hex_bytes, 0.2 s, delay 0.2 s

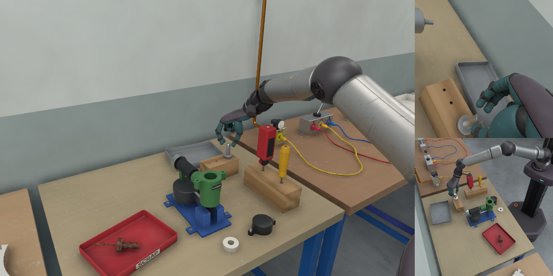R 83 481 998, -6 100 3, -90 -7 42, 25, tips 15 29 124, 24 68 125, 6 68 125, -10 41 65, -21 39 59. Camera 1455, 1 42 91, 100 -2 0

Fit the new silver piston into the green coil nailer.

7FD7FC837800800800C978008008008008008008007F1801800800800800800800
